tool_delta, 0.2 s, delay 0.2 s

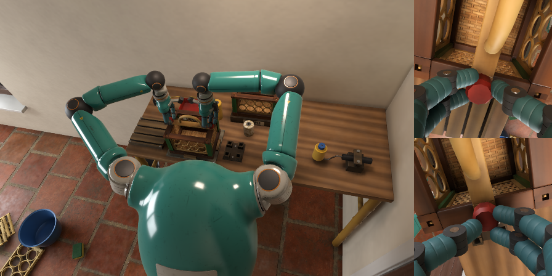R -104 927 732, 1 100 0, 43 0 90, 8, tips 0 -9 141, 12 17 146, -12 14 146. L -281 935 779, 1 100 1, -5 1 -100, 14, tips 0 15 144, 12 -12 145, -12 -20 146. Base. Camera 1106, -10 81 58, 99 13 0

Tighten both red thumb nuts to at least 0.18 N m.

R506501506499501516493t500526483i500473487m500475486 L492498499499500529487t500466478i500522489m500532484 B500500500
